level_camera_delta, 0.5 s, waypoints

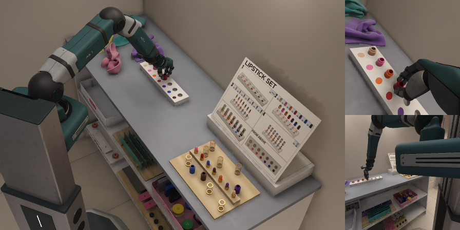R -19 1351 1608, -4 100 5, 67 -1 75, 15, tips 15 33 124, 24 62 125, 6 62 125. Base. Camera 1401, 1 71 70, 100 -1 0

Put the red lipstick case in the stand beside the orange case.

R500503500500500500499t500499500i500501500m500501500 B500500500
